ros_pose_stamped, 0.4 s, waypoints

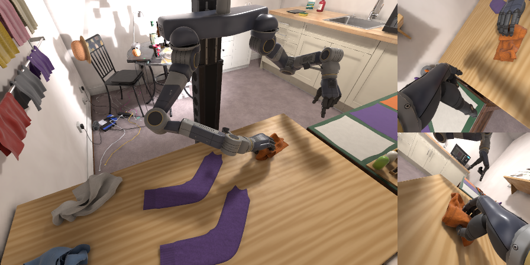R 429 -1 806, 0 45 -89, -1 89 45, 35, tips 15 25 123, 21 74 125, 4 76 124, -13 74 121, -27 76 109. L 424 319 924, 0 0 -100, -85 52 0, 70, tips 15 12 123, 15 -103 125, 6 -43 74, -10 -40 66, -22 -39 60. Base. Camera 836 -507 1449, -67 31 -67, 44 90 -3
right_pose: {position: {x: 0.4292, y: -0.0006, z: 0.8061}, orientation: {x: -0.003, y: 0.973, z: 0.231, w: 0.001}}
right_gripper: {position: 0.0347}
right_thumb: {thumb_x: 0.0152, thumb_y: 0.0251, thumb_z: 0.1233}
right_index: {index_x: 0.0206, index_y: 0.0738, index_z: 0.1248}
right_middle: {middle_x: 0.0037, middle_y: 0.0757, middle_z: 0.1244}
right_ring: {ring_x: -0.0127, ring_y: 0.0739, ring_z: 0.1213}
right_little: {little_x: -0.0275, little_y: 0.0762, little_z: 0.1093}
left_pose: {position: {x: 0.4242, y: 0.3194, z: 0.9236}, orientation: {x: -0.489, y: 0.872, z: -0.001, w: 0.001}}
left_gripper: {position: 0.0703}
left_thumb: {thumb_x: 0.0146, thumb_y: 0.0124, thumb_z: 0.1229}
left_index: {index_x: 0.0153, index_y: -0.1027, index_z: 0.1247}
left_middle: {middle_x: 0.0061, middle_y: -0.0433, middle_z: 0.0742}
left_ring: {ring_x: -0.0101, ring_y: -0.0399, ring_z: 0.0659}
left_little: {little_x: -0.0216, little_y: -0.0393, little_z: 0.0597}
base: {forward: 0.0000, left: 0.0000, turn_left: 0.000}

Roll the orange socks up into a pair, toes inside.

right_pose: {position: {x: 0.4297, y: 0.0031, z: 0.8046}, orientation: {x: -0.010, y: 0.970, z: 0.242, w: -0.001}}
right_gripper: {position: 0.0230}
right_thumb: {thumb_x: 0.0152, thumb_y: 0.0310, thumb_z: 0.1229}
right_index: {index_x: 0.0206, index_y: 0.0675, index_z: 0.1248}
right_middle: {middle_x: 0.0037, middle_y: 0.0702, middle_z: 0.1245}
right_ring: {ring_x: -0.0126, ring_y: 0.0683, ring_z: 0.1213}
right_little: {little_x: -0.0275, little_y: 0.0701, little_z: 0.1093}
left_pose: {position: {x: 0.4243, y: 0.3192, z: 0.9238}, orientation: {x: -0.489, y: 0.872, z: -0.001, w: 0.001}}
left_gripper: {position: 0.0702}
left_thumb: {thumb_x: 0.0146, thumb_y: 0.0124, thumb_z: 0.1231}
left_index: {index_x: 0.0151, index_y: -0.1056, index_z: 0.1238}
left_middle: {middle_x: 0.0061, middle_y: -0.0433, middle_z: 0.0741}
left_ring: {ring_x: -0.0102, ring_y: -0.0400, ring_z: 0.0664}
left_little: {little_x: -0.0212, little_y: -0.0392, little_z: 0.0602}
